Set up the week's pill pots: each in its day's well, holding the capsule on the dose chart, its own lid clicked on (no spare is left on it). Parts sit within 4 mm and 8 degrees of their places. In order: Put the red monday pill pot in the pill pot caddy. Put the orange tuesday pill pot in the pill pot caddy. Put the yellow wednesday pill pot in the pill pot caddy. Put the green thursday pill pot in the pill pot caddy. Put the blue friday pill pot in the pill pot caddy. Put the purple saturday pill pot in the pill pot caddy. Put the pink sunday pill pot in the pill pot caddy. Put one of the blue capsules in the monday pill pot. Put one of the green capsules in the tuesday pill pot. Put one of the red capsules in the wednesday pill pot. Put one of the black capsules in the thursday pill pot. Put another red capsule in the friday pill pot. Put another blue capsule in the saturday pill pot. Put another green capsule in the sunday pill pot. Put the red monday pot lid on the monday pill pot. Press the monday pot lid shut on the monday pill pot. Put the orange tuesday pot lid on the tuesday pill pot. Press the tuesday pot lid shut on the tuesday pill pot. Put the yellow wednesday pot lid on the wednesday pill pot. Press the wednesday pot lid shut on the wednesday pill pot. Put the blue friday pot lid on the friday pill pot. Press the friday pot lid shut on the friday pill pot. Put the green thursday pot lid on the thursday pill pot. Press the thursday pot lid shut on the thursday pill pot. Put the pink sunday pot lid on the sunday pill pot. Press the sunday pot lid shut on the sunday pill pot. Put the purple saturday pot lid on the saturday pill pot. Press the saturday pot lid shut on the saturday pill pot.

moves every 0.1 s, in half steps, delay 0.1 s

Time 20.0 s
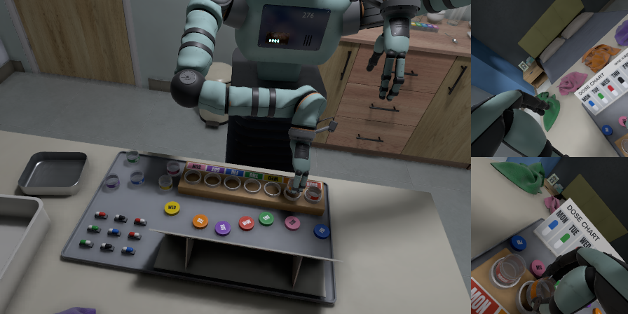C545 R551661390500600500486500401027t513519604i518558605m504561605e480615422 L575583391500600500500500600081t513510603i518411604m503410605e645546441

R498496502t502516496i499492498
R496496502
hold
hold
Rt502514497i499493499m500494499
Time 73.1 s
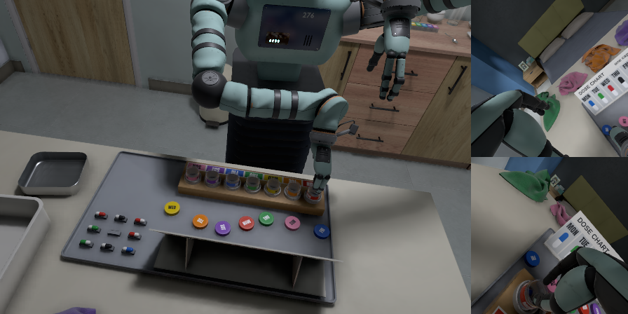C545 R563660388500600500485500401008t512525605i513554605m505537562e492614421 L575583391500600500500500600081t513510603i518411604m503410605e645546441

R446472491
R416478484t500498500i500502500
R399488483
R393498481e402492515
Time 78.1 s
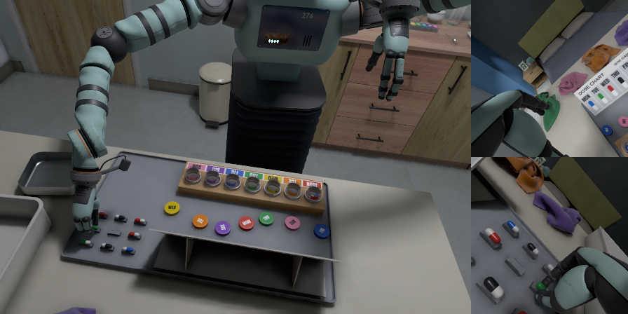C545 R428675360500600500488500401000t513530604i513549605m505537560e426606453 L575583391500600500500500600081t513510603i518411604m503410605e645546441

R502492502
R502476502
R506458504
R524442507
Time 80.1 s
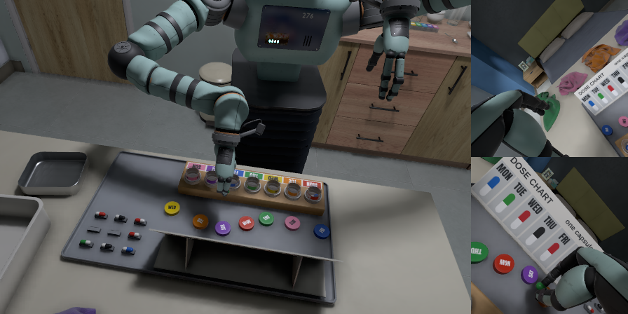C545 R508658380500600500486500401000t513531605i514549606m505537558e441607437 L575583391500600500500500600081t513510603i518411604m503410605e645546441

R603498527
R603498527
R601498527
R599500527
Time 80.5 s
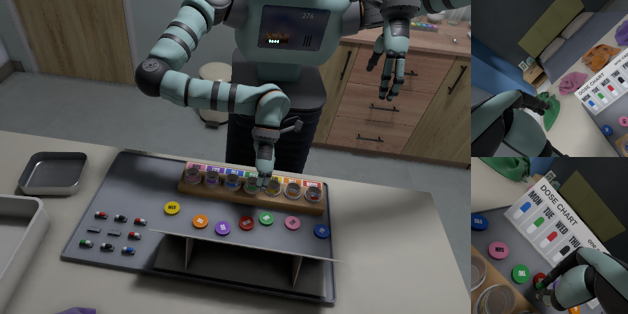C545 R531658385500600500486500401000t513531605i514549606m505537558e458612427 L575583391500600500500500600081t513510603i518411604m503410605e645546441

R593502525e587506478
R571506520
R544510515
R520506507
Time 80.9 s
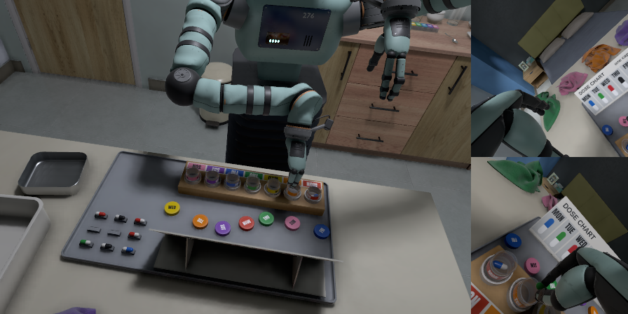C545 R549660390500600500485500401000t513531605i514549606m505537558e477614422 L575583391500600500500500600081t513510603i518411604m503410605e645546441

hold
R498496502t502505499m500500499
hold
hold
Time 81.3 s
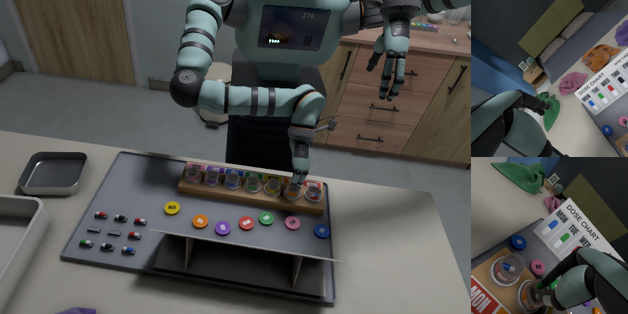C545 R551660390500600500486500401000t513531605i514549606m505537558e479615422 L575583391500600500500500600081t513510603i518411604m503410605e645546441

hold
R496498502
R494498502
hold
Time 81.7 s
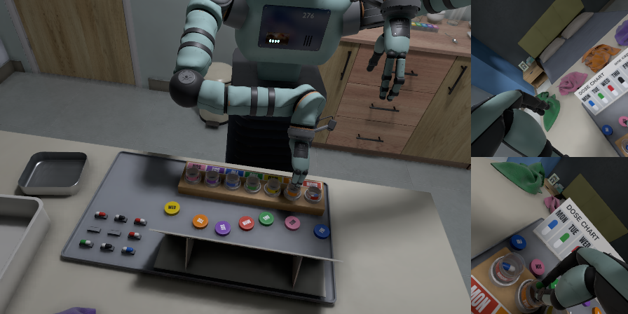C545 R550660390500600500486500401000t514531605i514549606m505537557e479615422 L575583391500600500500500600081t513510603i518411604m503410605e645546441

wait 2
Rt500503499i500497499
Rt499500500i500499500
Rt500499500i500501500
Rt500498500i500502500
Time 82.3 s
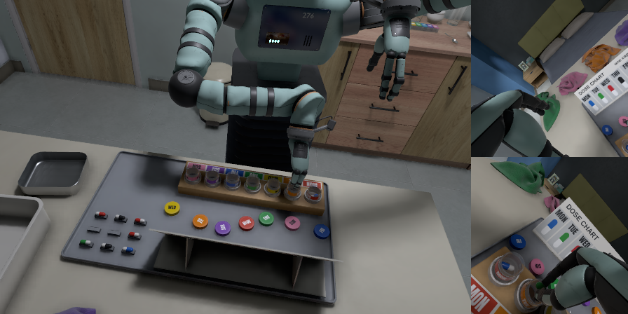C545 R550660390500600500486500401000t513530605i513550606m505537557e479615422 L575583391500600500500500600081t513510603i518411604m503410605e645546441

Rt501498500i500503500
Rt501497500i500503500
Rt500496500m500500502
hold
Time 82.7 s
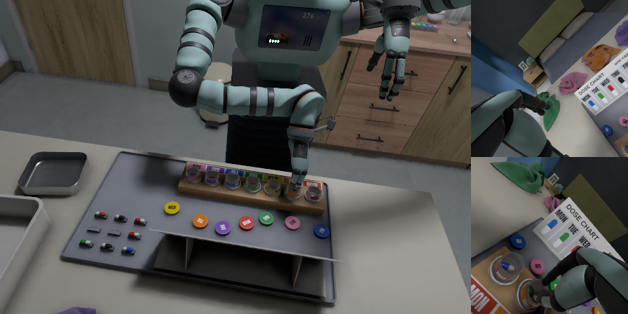C545 R550660390500600500486500401004t514528605i513552606m505537557e479615422 L575583391500600500500500600081t513510603i518411604m503410605e645546441

Rt499499500
Ri499500500m500500502
hold
Rm500500502
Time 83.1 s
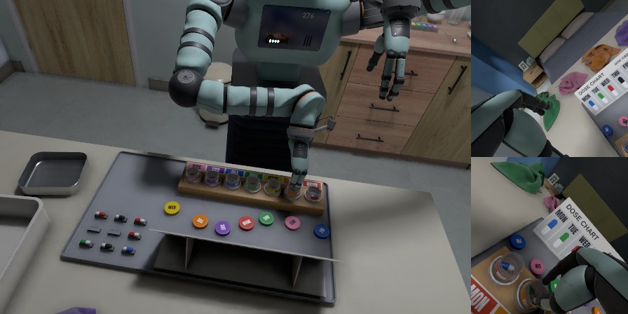C545 R550660390500600500486500401007t513525605i513553606m505537560e479615422 L575583391500600500500500600081t513510603i518411604m503410605e645546441

Rm500500502
hold
hold
R492482500
R480470499t500499500i500501500
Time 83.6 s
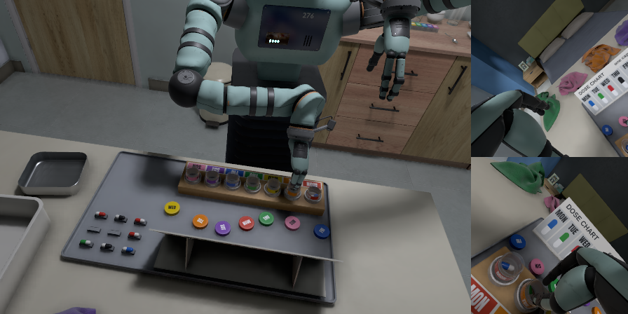C545 R550660390500600500486500401007t513525605i513553606m505537562e479615422 L575583391500600500500500600081t513510603i518411604m503410605e645546441

R452474491t500497500i500503500
R421482482
R403490479
R397498477
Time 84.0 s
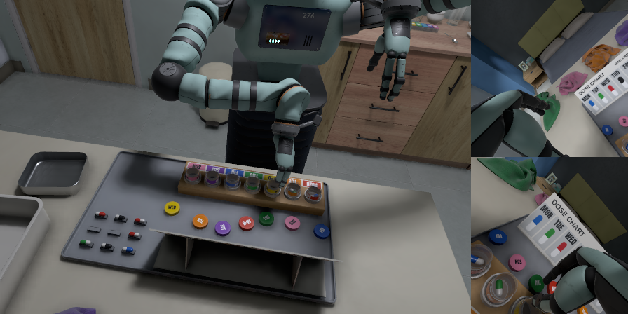C545 R537655387500600500486500401011t513523605i513556606m505537562e468612423 L575583391500600500500500600081t513510603i518411604m503410605e645546441

R395502477
R397504477
R399504477
R399504477
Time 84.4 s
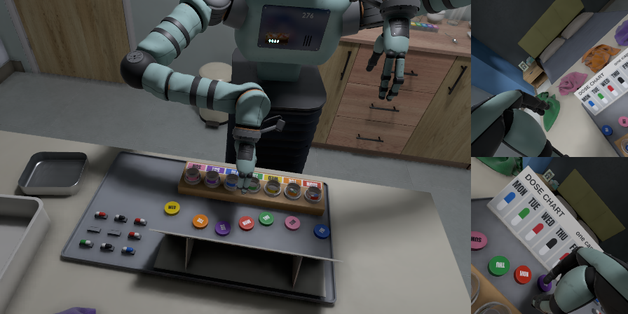C545 R514657381500600500486500401011t513522605i513556606m505537562e449610431 L575583391500600500500500600081t513510603i518411604m503410605e645546441

R397504477
R397504477e447476543
R397504477e453476541
R399504477e461480539
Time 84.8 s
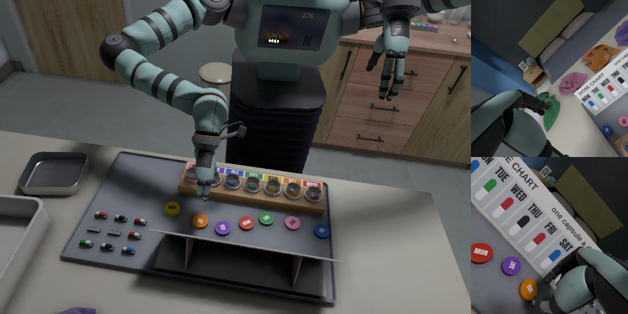C545 R491658376500600500486500401011t513522605i513556606m505537562e435605442 L575583391500600500500500600081t513510603i518411604m503410605e645546441

R399506477
R399504475
R401508477
R407510479
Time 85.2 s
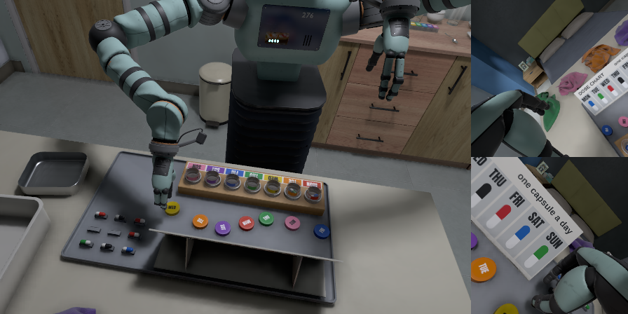C545 R468660370500600501486501401011t513522605i513556606m505537562e427601451 L575583391500600500500500600081t513510603i518411604m503410605e645546441

R430510484
R456512491
R480506499
hold
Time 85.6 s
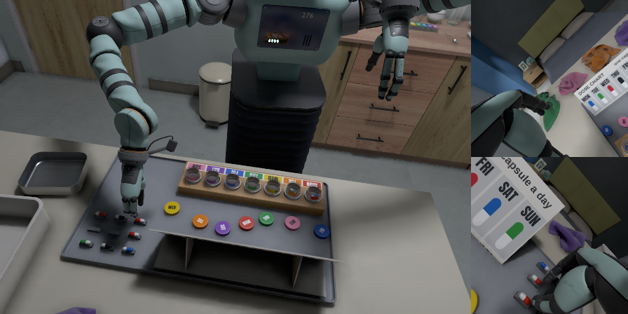C545 R454663366501600500486500401011t513522605i513556606m505537562e424600454 L575583391500600500500500600081t513510603i518411604m503410605e645546441

hold
hold
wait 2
R504496500
R506496502
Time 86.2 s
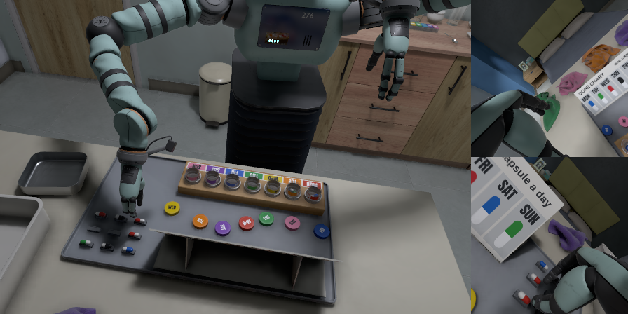C545 R454663366500600500486500401011t513522605i513556606m505537562e424601454 L575583391500600500500500600081t513510603i518411604m503410605e645546441

hold
R502496502
hold
hold
R500520504500496500500
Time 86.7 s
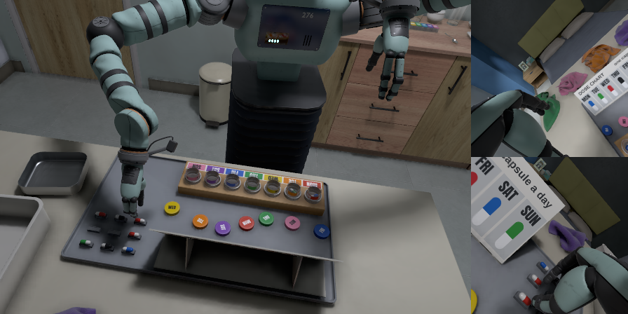C545 R454663366500600500486500401011t513522605i513556606m505537562e424601454 L575583391500600500500500600081t513510603i518411604m503410605e645546441

R498542506500494500500t500504499i500497499
R498542504t500503499
R502534502t500505500i500496500
R502524504t500504500i500496500
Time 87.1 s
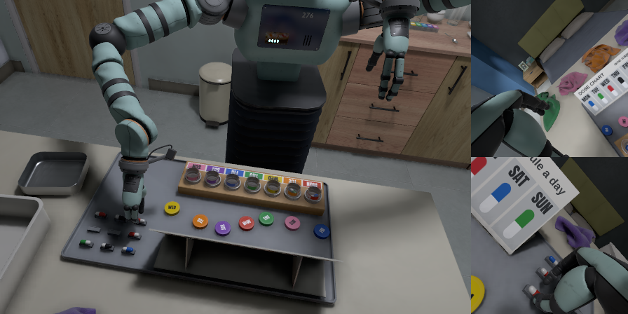C545 R454672367500600501488501401007t513525604i513554605m505537562e425604454 L575583391500600500500500600081t513510603i518411604m503410605e645546441

R502512504t500504500i501496500
R502502502t500505500i501495500
Rt500505500i501496500
Rt500501500i500499500
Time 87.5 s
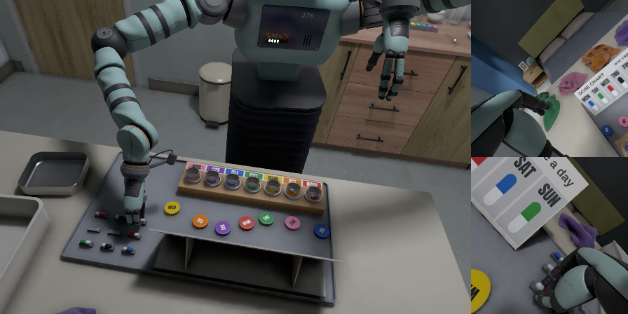C545 R454675367500600500488500401001t513529605i514549606m505537562e426607454 L575583391500600500500500600081t513510603i518411604m503410605e645546441

Rt500503498i500496498m500500499
Rm500500497
Rt500506499i500495499
Rt500506499m500500497
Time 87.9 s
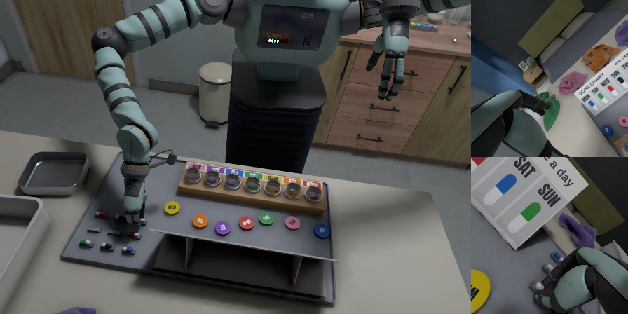C545 R454675367500600500488500401001t513529604i513548605m505537560e426607454 L575583391500600500500500600081t513510603i518411604m503410605e645546441

Ri501495499
R500494502m500500498
R502480502
R506460504
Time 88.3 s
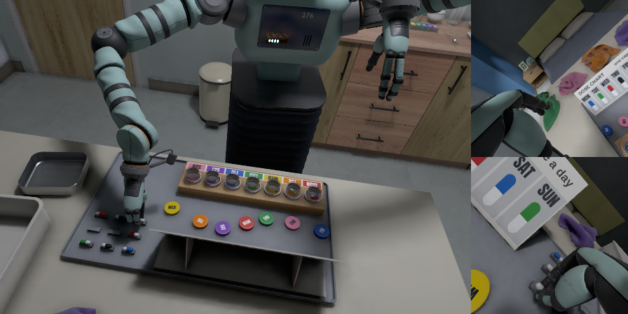C545 R454674367500600500488500401000t513530605i514549606m505537558e426607454 L575583391500600500500500600081t513510603i518411604m503410605e645546441

R520442507
R536432513
R561442520e502474488
R581458526
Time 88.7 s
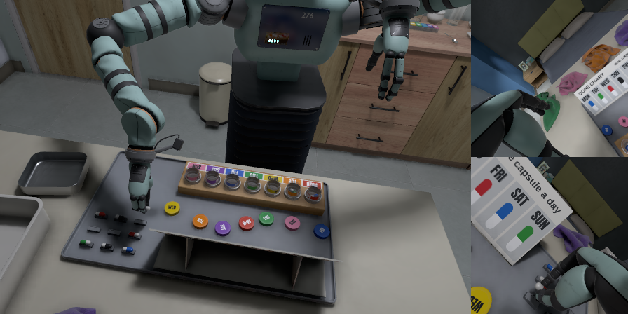C545 R460662369500600500488500401000t513530605i514549606m505537557e424601454 L575583391500600500500500600081t513510603i518411604m503410605e645546441

R593476529
R599486529500502500500
R599494531
R597496531
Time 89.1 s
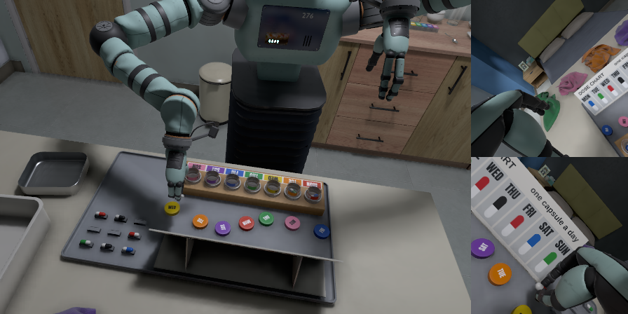C545 R480658375500600500487500401000t513530605i514549606m505537557e428601449 L575583391500600500500500600081t513510603i518411604m503410605e645546441

R599498531
R599498531
R597498531502502500500
R597496531
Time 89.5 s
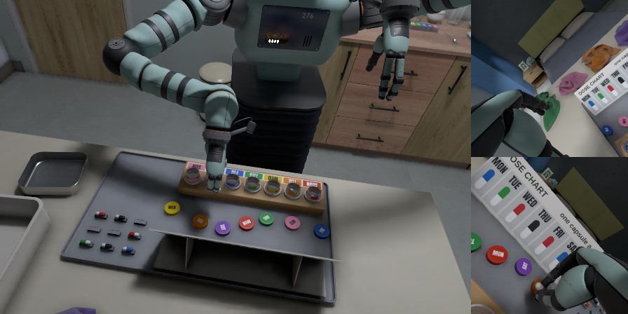C545 R502658381500600500487500401000t513530605i514549606m505537557e437607440 L575583391500600500500500600081t513510603i518411604m503410605e645546441

R597496531e569516454
R597498531e575514456
R595500531
R589504530498502500500
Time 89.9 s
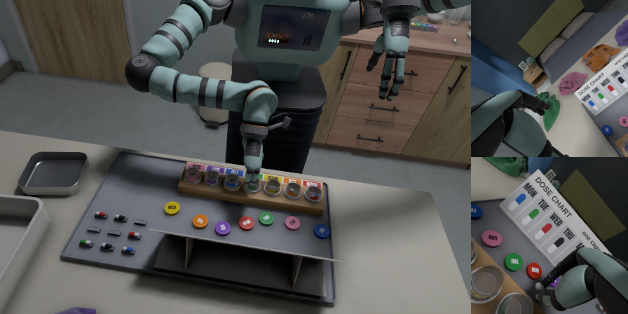C545 R524658388500600500486500401000t513530605i514549606m505537557e452611430 L575583391500600500500500600081t513510603i518411604m503410605e645546441

R569508522
R542508515
R518504510t502505499
hold
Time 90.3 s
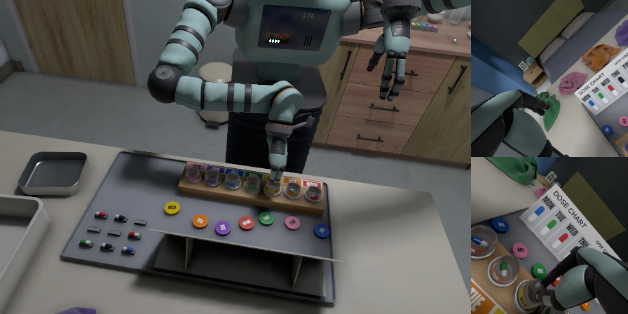C545 R537660392499600500485500401000t513530605i514549606m505537557e466615425 L575583391500600500500500600081t513510603i518411604m503410605e645546441

R498498502
hold
hold
hold
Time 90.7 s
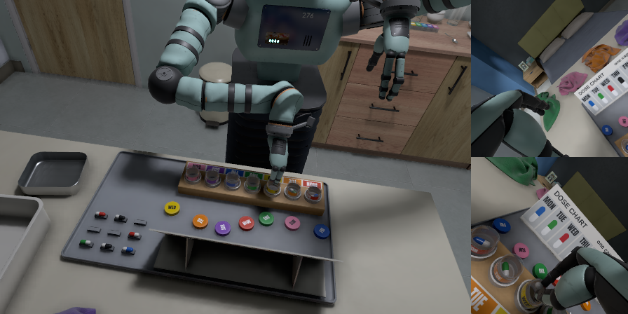C545 R537660392500600500485500401000t514530605i514549606m505537557e466615425 L575583391500600500500500600081t513510603i518411604m503410605e645546441

R498498502
R496498502
hold
hold
hold
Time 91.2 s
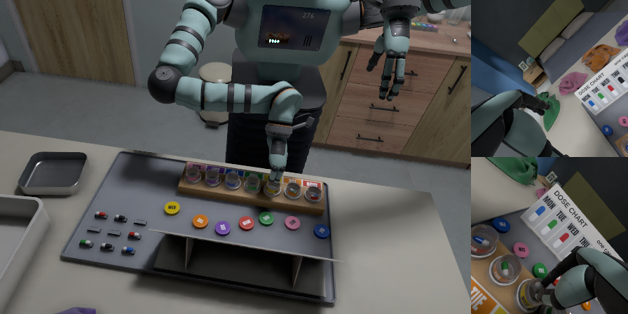C545 R537660392500600500485500401000t514530605i514549606m505537557e466615425 L575583391500600500500500600081t513510603i518411604m503410605e645546441

Rt500503499i500497499
Rt500501500i500499500
Rt500499500i500501500
Rt500498500i500502500
Rt500498500i500502500
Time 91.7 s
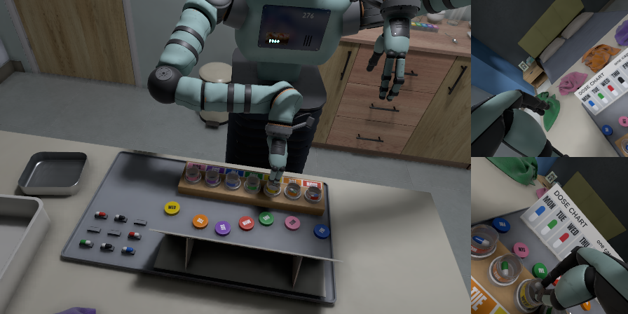C545 R537660392500600500485500401001t514529605i513549606m505537557e466615425 L575583391500600500500500600081t513510603i518411604m503410605e645546441

Rt500497500i500503500
Rt500496500i500503500m500500501
Rt500497500m500499503
Ri499501500
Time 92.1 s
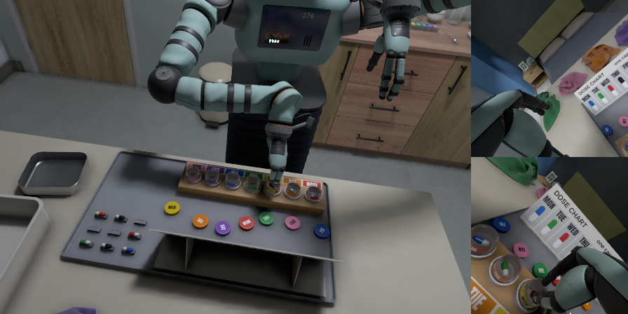C545 R537660392500600500485500401006t513526605i513552606m505537558e466615425 L575583391500600500500500600081t513510603i518411604m503410605e645546441

Rt499500499m500500503
hold
hold
Rm500500501
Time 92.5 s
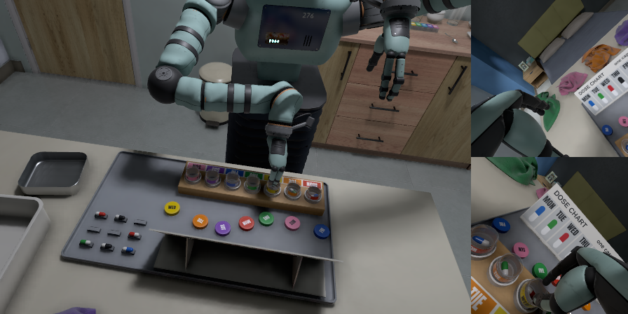C545 R537660392500600500485500401007t513525604i513553606m506536562e466615425 L575583391500600500500500600081t513510603i518411604m503410605e645546441

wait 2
R494482500
R482470498t500498500i500502499
R452474491t500497500i500503499
R421480482i500503500
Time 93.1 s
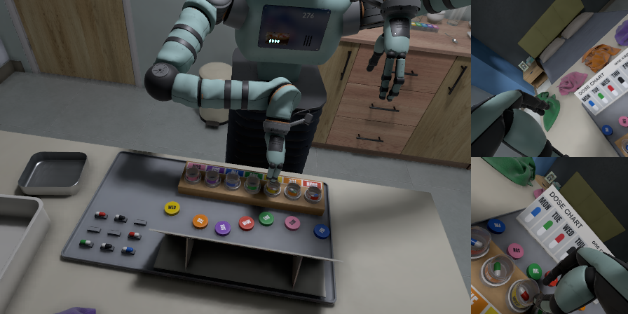C545 R534657391500600500485500401008t513524604i513554605m506536562e464613425 L575583391500600500500500600081t513510603i518411604m503410605e645546441

R405490479
R399498477
R397502477
R397504477
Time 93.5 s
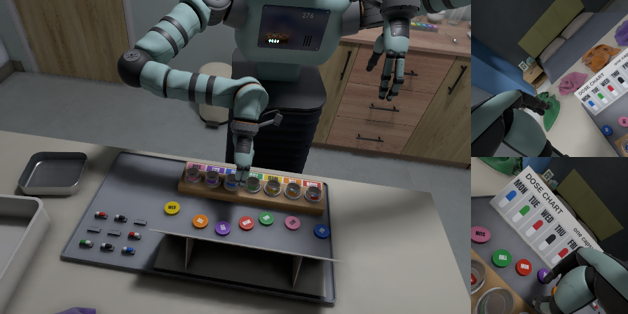C545 R512656386500600500485500401011t512522604i513556605m506536562e447610433 L575583391500600500500500600081t513510603i518411604m503410605e645546441

R399506477500500500500
R399504477
R399504477
R399504477e461470541
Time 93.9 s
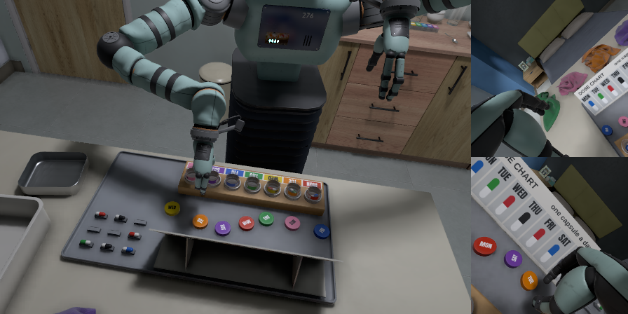C545 R489657380500600500486500401011t512522604i513556605m506536562e432606445 L575583391500600500500500600081t513510603i518411604m503410605e645546441

R399504477
R399504479
R401504477
R401504477
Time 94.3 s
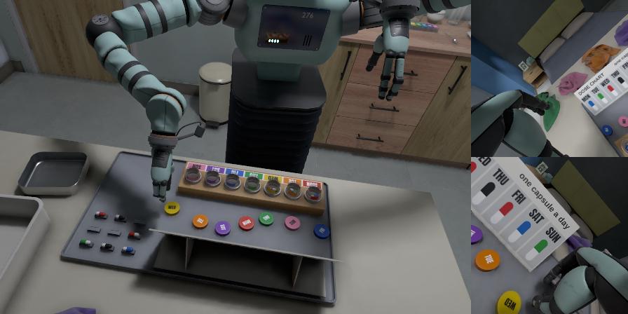C545 R466659375500600500486500401011t512522604i513556605m506536562e424600454 L575583391500600500500500600081t513510603i518411604m503410605e645546441

R403506479
R407510481
R432510484
R458512491
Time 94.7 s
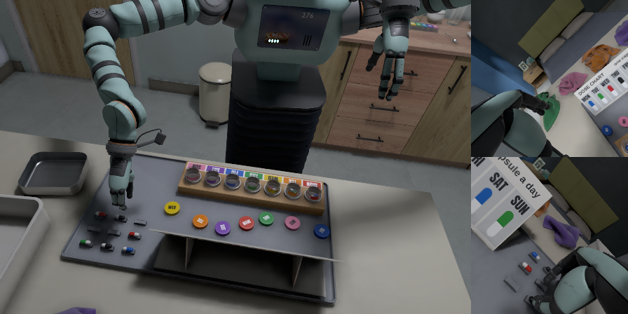C545 R445662369500600500486500401011t512522604i513556605m506536562e421597459 L575583391500600500500500600081t513510603i518411604m503410605e645546441

R480506497
hold
hold
hold
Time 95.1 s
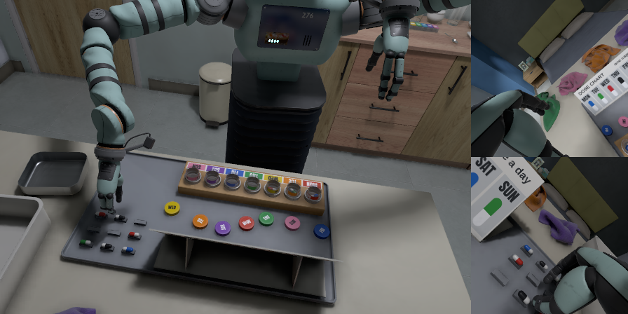C545 R441663368500600500485500401011t512522604i513556605m506536562e421598459 L575583391500600500500500600081t513510603i518411604m503410605e645546441

hold
hold
R504496502
R506496502
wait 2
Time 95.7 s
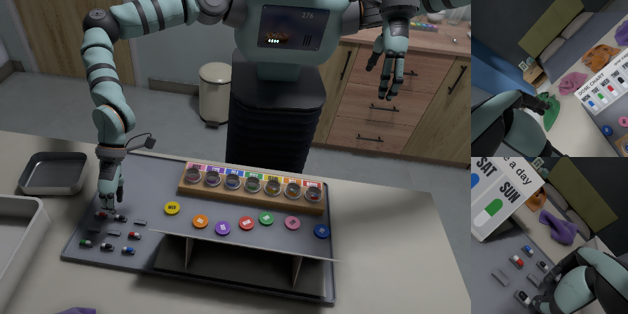C545 R442663368500600500485500401011t512522604i513556605m506536562e421598459 L575583391500600500500500600081t513510603i518411604m503410605e645546441

hold
R500520504500502500500
R500542504500504500500t500503500i500497500
R502542504i500496499
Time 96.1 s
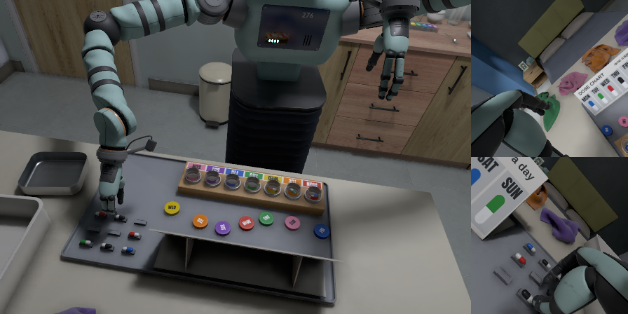C545 R442667369500600500484500401011t512522604i513556606m506536562e422599459 L575583391500600500500500600081t513510603i518411604m503410605e645546441

R502534502t500504500i500495499m500500498
R502522502t500503500i500496500m500500501
R500512504t500504500m500500501
R502504504i500497500
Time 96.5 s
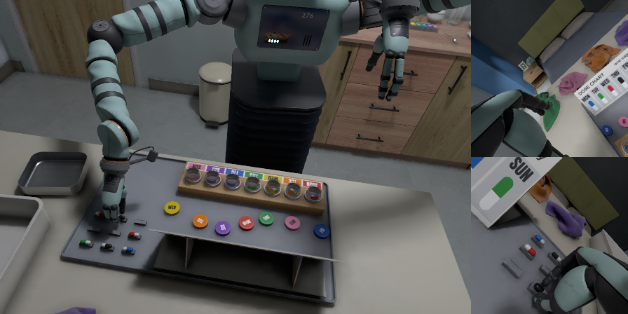C545 R441674369500600500484500401005t513526604i513551605m506536562e423604458 L575583391500600500500500600081t513510603i518411604m503410605e645546441

Rt500504500i501495500
Rt500504500
Rt500499500i500499500
Rt500503499i500496498m500500499
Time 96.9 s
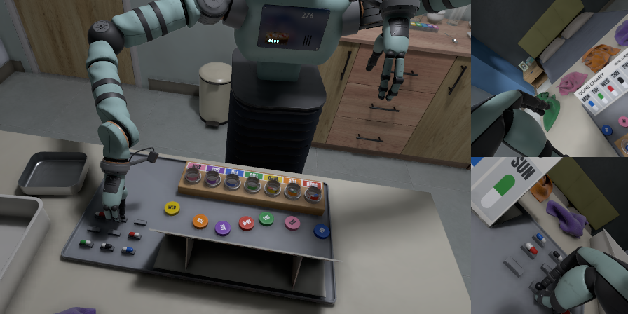C545 R441675369500600500484500401001t513529605i513549606m506536562e423605458 L575583391500600500500500600081t513510603i518411604m503410605e645546441

Rm500500497
Rt501505499i501495499
Rt501505499m500500497
R502494502
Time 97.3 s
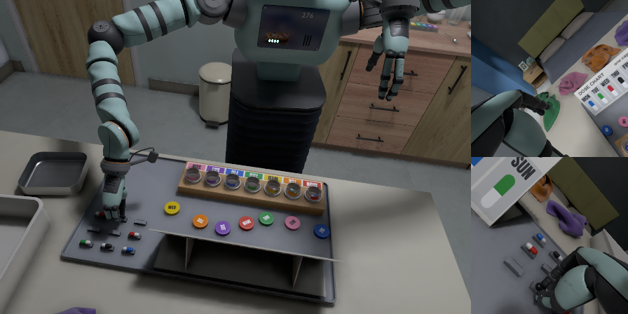C545 R442675369500600500484500401000t513529604i513548605m506536560e423605458 L575583391500600500500500600081t513510603i518411604m503410605e645546441

R502480502m500500498
R506460502
R520442507
R536432513
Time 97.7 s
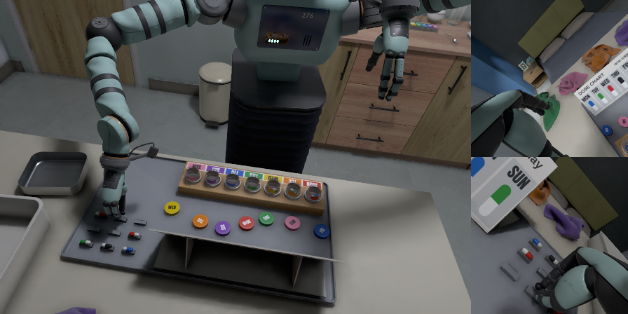C545 R442669369500600500484500401000t513529605i514548606m506537558e422603459 L575583391500600500500500600081t513510603i518411604m503410605e645546441

R559442520
R579458526
R591474528e508496484
R595486529
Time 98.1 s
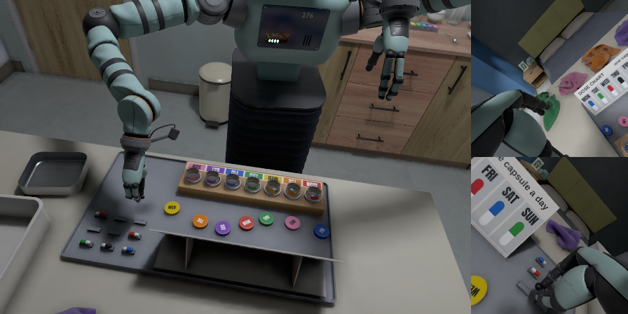C545 R457658373500600500484500401000t513529605i514548606m506536558e421598459 L575583391500600500500500600081t513510603i518411604m503410605e645546441

R597494531
R597496531
R597496531500498500500
R597498531
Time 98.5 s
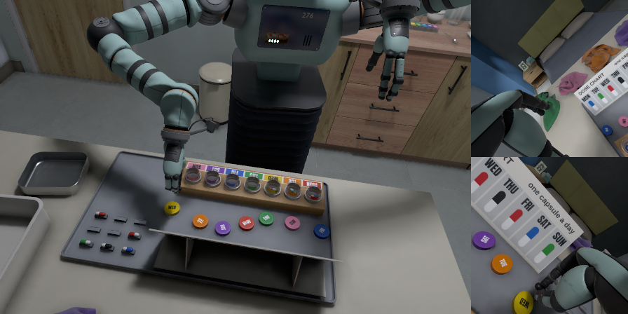C545 R478658380500600500484500401000t513529605i514548606m506536558e425601453 L575583391500600500500500600081t513510603i518411604m503410605e645546441

R597498531
R597496531
R597498531502498500500
R597498531e559524450
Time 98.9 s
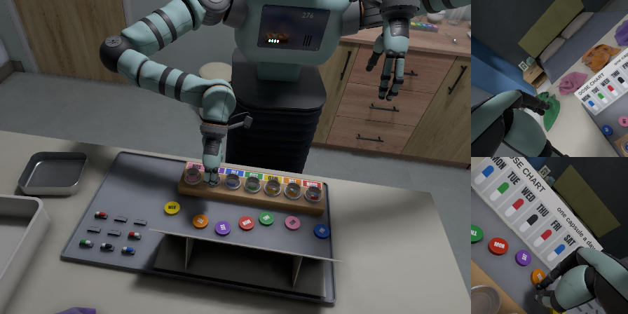C545 R500658387500600500484500401000t513529605i514548606m506536558e434607443 L575583391500600500500500600081t513510603i518411604m503410605e645546441

R595500531e565520452
R587504530e565522458
R565506522
R540508515
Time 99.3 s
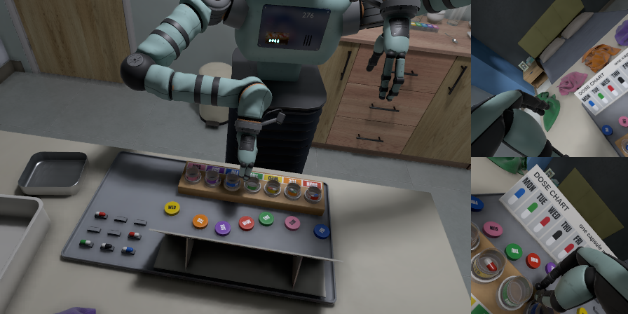C545 R519659393500600500485500401000t513529605i514548606m506536558e448612433 L575583391500600500500500600081t513510603i518411604m503410605e645546441

R520506509
hold
hold
hold
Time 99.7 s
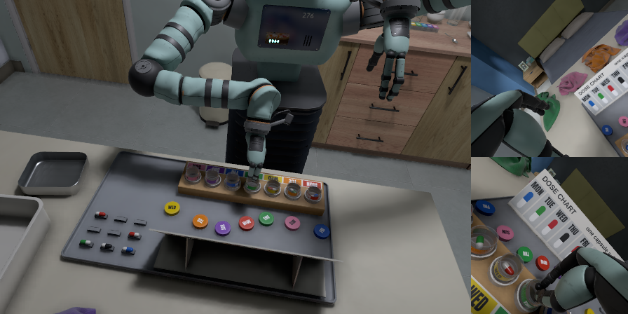C545 R523660394500600500485500401000t513529605i514548606m506536558e453615431 L575583391500600500500500600081t513510603i518411604m503410605e645546441

hold
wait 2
R498496500
hold
R498498502
